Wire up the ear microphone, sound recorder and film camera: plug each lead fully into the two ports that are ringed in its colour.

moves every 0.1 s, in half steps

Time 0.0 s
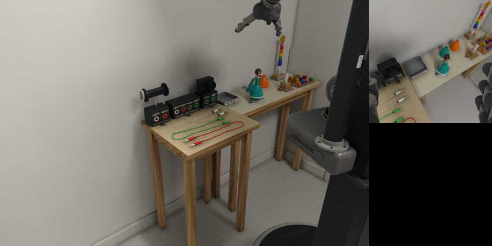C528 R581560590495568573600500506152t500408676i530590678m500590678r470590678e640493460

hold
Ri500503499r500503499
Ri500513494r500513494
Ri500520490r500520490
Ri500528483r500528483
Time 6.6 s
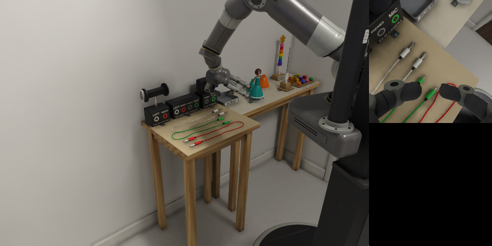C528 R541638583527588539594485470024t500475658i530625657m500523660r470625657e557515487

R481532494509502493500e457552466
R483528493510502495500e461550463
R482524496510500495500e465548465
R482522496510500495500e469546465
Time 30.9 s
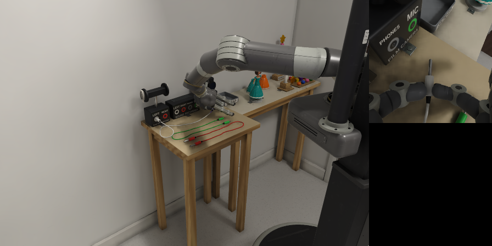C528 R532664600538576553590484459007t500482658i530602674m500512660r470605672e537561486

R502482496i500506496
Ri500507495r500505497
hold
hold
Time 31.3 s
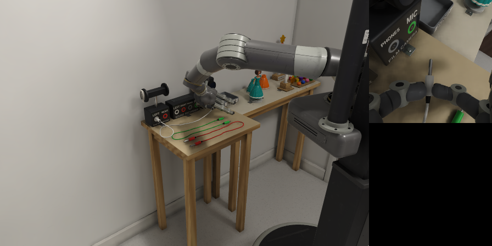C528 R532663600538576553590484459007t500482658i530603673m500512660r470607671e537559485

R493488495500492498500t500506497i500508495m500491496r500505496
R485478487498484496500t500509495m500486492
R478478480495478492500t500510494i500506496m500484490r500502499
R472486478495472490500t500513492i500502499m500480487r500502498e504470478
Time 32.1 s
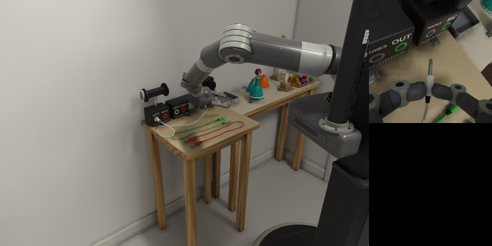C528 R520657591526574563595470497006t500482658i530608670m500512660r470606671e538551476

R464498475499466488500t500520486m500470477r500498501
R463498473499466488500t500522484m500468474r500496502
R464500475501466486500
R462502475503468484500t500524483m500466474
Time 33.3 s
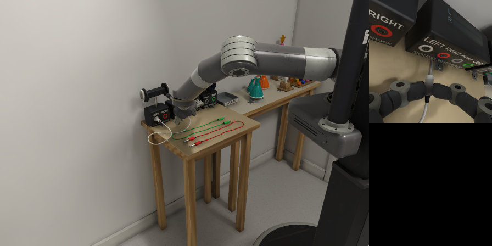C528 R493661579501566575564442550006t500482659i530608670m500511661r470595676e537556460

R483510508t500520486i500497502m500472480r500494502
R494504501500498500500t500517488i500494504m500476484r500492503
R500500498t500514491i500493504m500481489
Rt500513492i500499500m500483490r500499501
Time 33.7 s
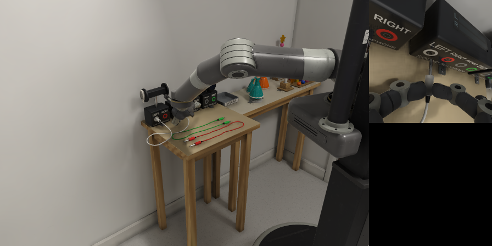C528 R491662579500566575563441551006t500483659i530601674m500511661r470588679e537558462

Ri500503498r500503499
Ri500501499m500482488r500505498
R500498500
R494498505500504500500
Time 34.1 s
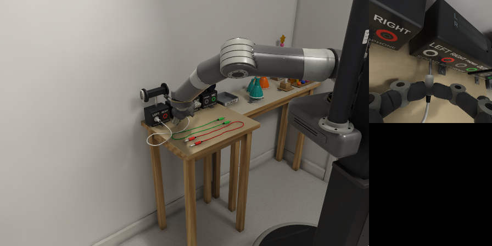C528 R491662579501566575563441551006t500483659i530602673m500512661r470592677e537558462

R491500507500506502500i500498501r500502499
R493500509
R495498510i500497501
R495498510
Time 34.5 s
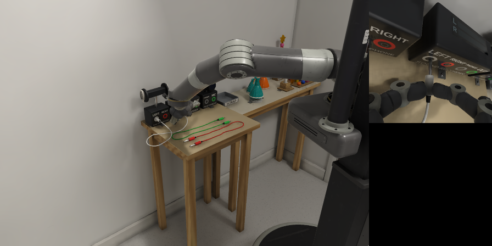C528 R489662581502566575565442549006t500483659i530599675m500512661r470594676e537560464

R495500508
R495500507t500512492i500497501
R497500506
R497500506i500497501
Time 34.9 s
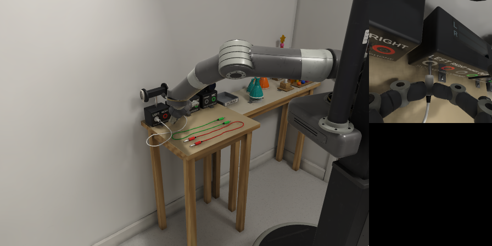C528 R488662583502566575565442549006t500483659i530596676m500512661r470594676e536560466

R497500506
R497500506m500481488
R497500506t500515491m500478485r500501500
R495500508t500517489m500474482
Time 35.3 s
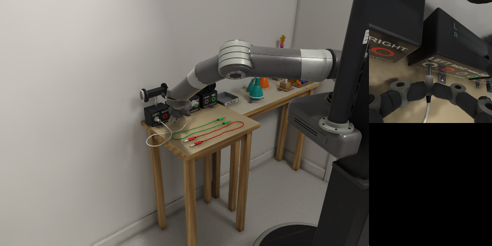C528 R488662583502566575565442549006t500483659i530595676m500512661r470595676e536561467

R493500509t500519487m500471479
R493500511t500521485m500468475
R495500510t500523483m500466472
R495500510m500465471
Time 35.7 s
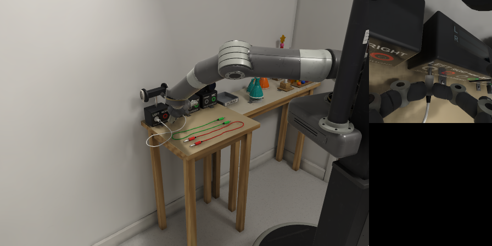C528 R487662585502566575565442549006t500483659i530595676m500512661r470595676e536561468

R493498511
R493498511
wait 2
R497500506t500516490m500475483
R500500504t500504498m500493497
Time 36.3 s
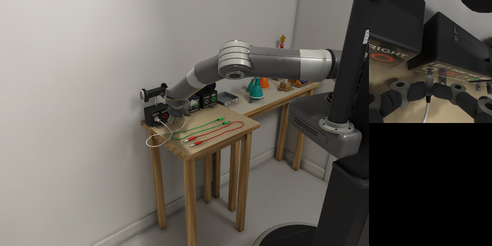C528 R487662585502566575565442549006t500483659i530595676m500512661r470595676e536562468

Rt500499500m500501500
R500500504502500500500t500497500m500503500
R502504504504498502500t500496500m500504500
R506508501504498504500t500494500i500504498m500507500r500504498
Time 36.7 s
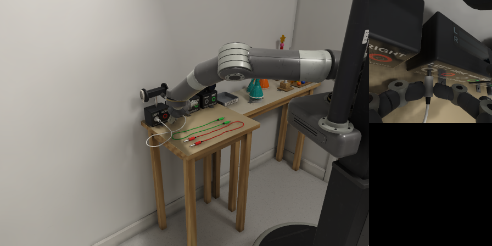C528 R487663585501564577565441549011t500480659i530595676m500514661r470595676e536563468

R508510501504496504500t500493499i500515492m500507499r500516491
R508510503504496504500t500497499i500520489m500505499r500517491
R504506502504498502500t500500499i500519488r500516490
R502502500t500502500i500515490r500515489
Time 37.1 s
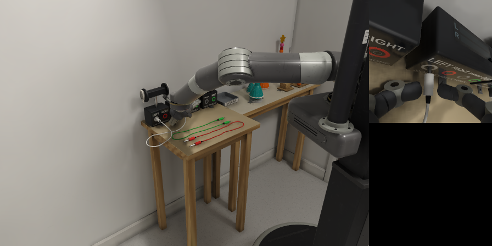C528 R488664586498562578565441548021t500476658i530615664m500520660r470613666e536566465

Rt500502500i500510492r500512490
Rt500505500i500507494m500495499r500509492
Rt500505500m500495500
Ri500502498m500495500
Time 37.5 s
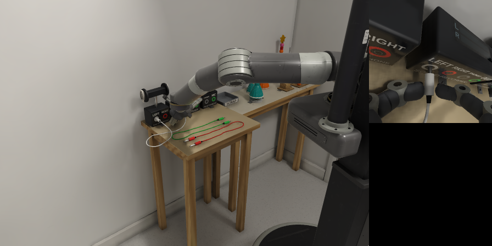C528 R488664586498562578565441548013t500480658i530624657m500516660r470624657e536566464

Rt500499500m500495500
Rm500495500
Rt500503498i500499501m500494497r500500501
Rt500513493i500495504m500482488r500498502
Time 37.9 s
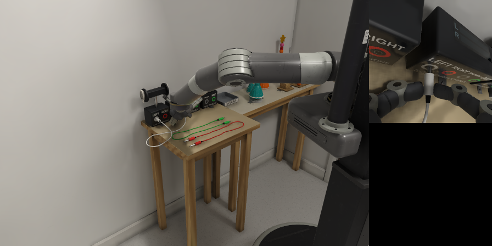C528 R488664586498562578565441548010t500480658i530624657m500513660r470625656e536566464

Rt500521487i500493506m500472478r500493506
Rt500522486i500492506m500470476r500493506
R498498502t500522487i500492506m500469477r500492506
R496498504i500492506r500492506
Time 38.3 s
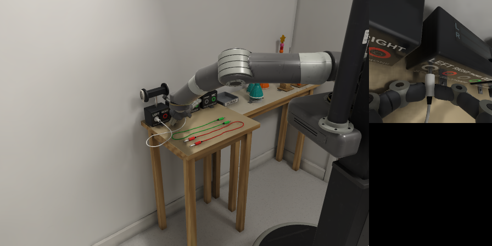C528 R488665586498562578565441548006t500483656i530615665m500512658r470616664e536566465

R495498508i500492505r500492506
R491496513t500520488i500492505m500468477r500492505
R489496517i500492505r500492505
R486496519i500492505r500492505
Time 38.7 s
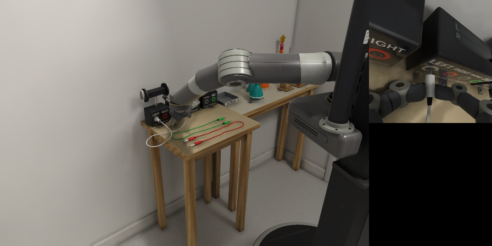C528 R488665586498562578565441548006t500483655i530605671m500513658r470607670e536567465

R484496522i500492504r500492505
R482496526i500491504r500492504
R484496523
R486494519i500496502r500496502e500494528
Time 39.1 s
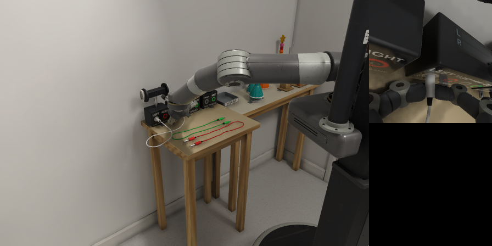C528 R486665589498562578565441548006t500483655i530596675m500513658r470598675e535568468

Rr500496502e500494524
hold
hold
hold
R491494513
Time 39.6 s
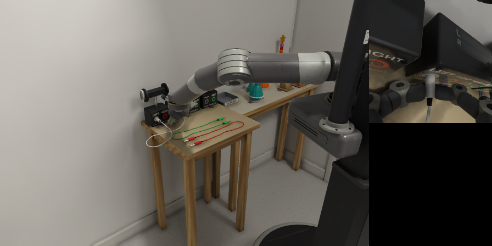C528 R486665589498562579565441548006t500483655i530595676m500513658r470595677e536567468

R495494508t500515492m500475485
R497494506t500505498m500490496
R498494504t500499500m500499500
R496496504t500499499m500501500
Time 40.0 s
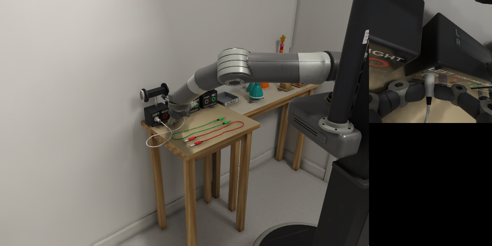C528 R486665588498562579565441548008t500481656i530595676m500513658r470595677e536567468

Rt500498499m500502499
Rt500497500m500503500
Rt500494501i500514493m500508501r500515492
Rt500493502i500517491m500508501r500519489
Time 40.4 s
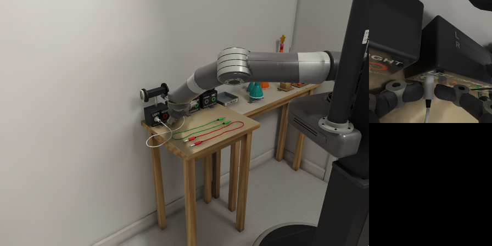C528 R486664589498562579565441548016t500478656i530597675m500517659r470597675e536566469

R502496496t500496501i500517490m500506501r500519489
R502486482t500500501i500516489m500502501r500516489
R505476469i500513490r500512491
R511468465498506502500i500510492
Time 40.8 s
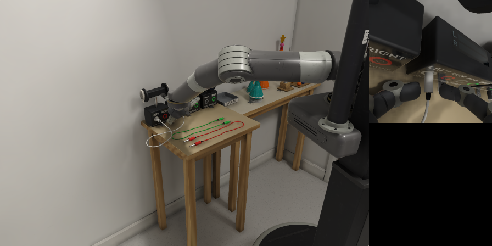C528 R486661585498562578565441548025t500475657i530619662m500522660r470620661e536563465

R517470468496512504500r500504496
R518476478495516508500r500503497
R521484488493520511500r500503497
R521488492493526513500i500501499r500505496
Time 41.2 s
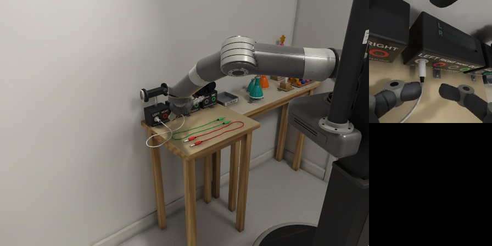C528 R490656580503565576574447542024t500475658i530624658m500522660r470621660e537556462

R522490494493530513500
R522490494493532513500r500503497
R524490496493532513500
R524492498495532512500
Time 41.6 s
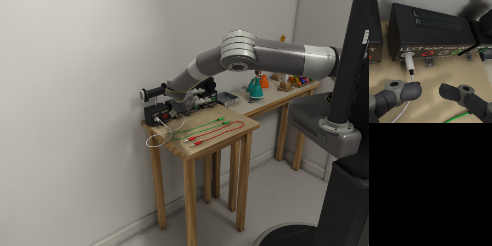C528 R496654579513570570587458526024t500475658i530624657m500522660r470625657e538553464

R524494498495534512500
R524494496495534510500
R524494498497532510500
R526496500499532510500
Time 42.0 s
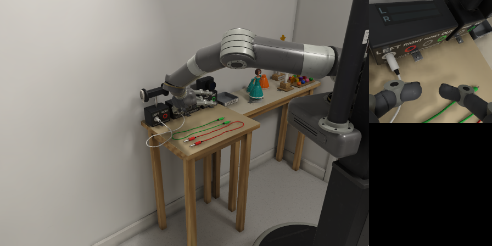C528 R501653578524574563594467503024t500475658i530625657m500522660r470625657e538552467

R526496500499534510500
R526496498499534508500
R528498498499534508500
R528498498501534508500
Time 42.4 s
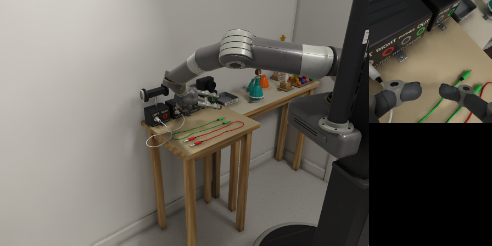C528 R507652577534576555594474479024t500475658i530625657m500522660r470625657e537554470

R528498500503534506500
R528500498503534506500
R528502498503534506500
R530502497503534506500
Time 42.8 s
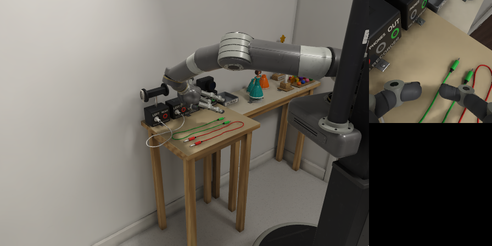C528 R514652577543577547586479454024t500475658i530625657m500522660r470625657e537556473

R534504497504534504500
R534504497504534504500
R534508497504532504500
R534510497504528502500
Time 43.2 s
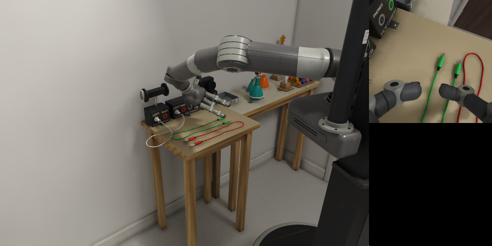C528 R521654576551577537572484433024t500475658i530625657m500522660r470625657e537559476

R534514499504524500500
R534520501504516500500
R530522503502510500500
R516512503
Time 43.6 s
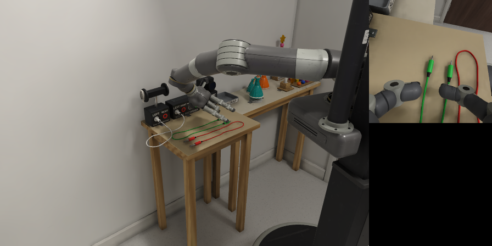C528 R529658576556577532562486423024t500475658i530625657m500522660r470625657e536562478

hold
hold
R515518509
R530538517e498530500
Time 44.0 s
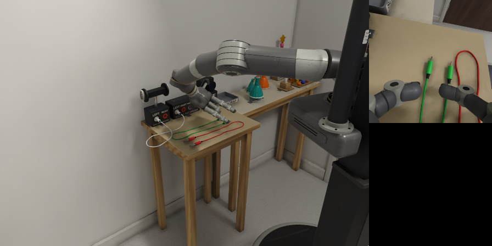C528 R530660577556577531562486423024t500475658i530625657m500522660r470625657e536563479

R536544519e496542498
R529538515e498534500
R523530514
R519526510
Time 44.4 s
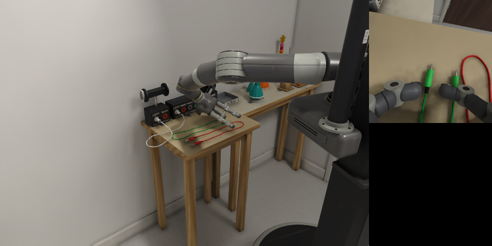C528 R537668581556576531562486423024t500475658i530625657m500522660r470625657e536571480

R513520507
R510516503
hold
R504506500500500500500
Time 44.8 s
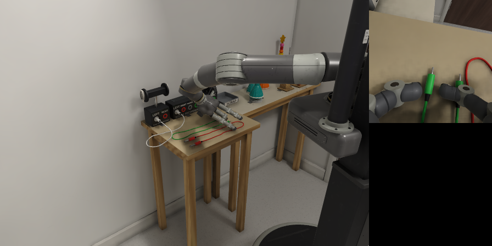C528 R539671582556577532562486423023t500476657i530625657m500522660r470625657e536572480

Rt500499502
Rt500502502m500496500
Rt500503502m500495500
Rt500503501m500495500
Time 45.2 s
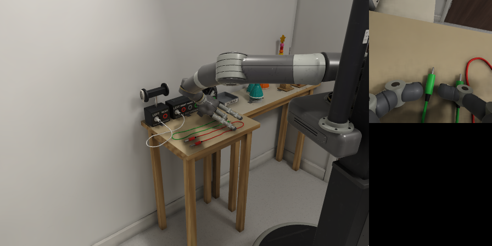C528 R539671582556577532563487423019t500478657i530625657m500520660r470625657e536572480

Rt500503501m500495500
Rt500503501m500495500
Rm500495500
Rt500503501m500495500
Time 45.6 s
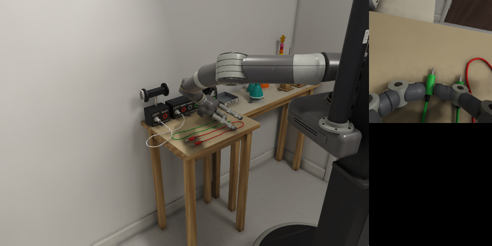C528 R539671582556577532562487423010t500481657i530625657m500514660r470625657e536572480

Rt500503501m500495500
Rt500504501m500495500
Rt500499500m500498499
Rt500502499i500496504m500494496r500496504
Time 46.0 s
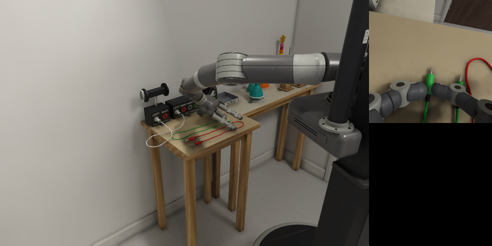C528 R539671582556577532562487423005t500483658i530625657m500511661r470625657e536572480

Rt500504497i500493506m500490493r500493506
Rt500506497i500493506m500489493r500493506
R500496498t500507497i500492506m500488493r500492506
R500486498i500492506r500492506
